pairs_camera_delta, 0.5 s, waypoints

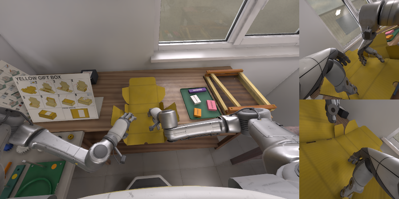R 26 141 767, -1 62 79, -41 -72 56, 92, tips 10 -4 133, 26 104 136, 6 104 134, -11 105 131. L -104 148 644, 18 19 97, -32 94 -12, 79, tips 11 -4 134, 25 -99 135, 6 -98 135, -11 -99 131. Base. Camera 702, 0 -63 -78

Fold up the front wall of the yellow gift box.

R: position x=+3 y=+10 z=+9 rotation rx=-0.2 ry=+0.2 rz=+0.3 grip=-3 thumb thumb_x=+0 thumb_y=+3 thumb_z=+1 index index_x=+0 index_y=+0 index_z=+0 middle middle_x=+0 middle_y=+0 middle_z=+1 ring ring_x=+0 ring_y=+0 ring_z=+0 | L: position x=+20 y=+77 z=+15 rotation rx=+14.8 ry=+4.5 rz=-3.7 grip=-1 thumb thumb_x=+0 thumb_y=+0 thumb_z=+0 index index_x=+0 index_y=+0 index_z=+0 middle middle_x=+0 middle_y=+0 middle_z=+0 ring ring_x=+0 ring_y=+0 ring_z=+0 | base forward=+0 left=+0 turn_left=+0.0
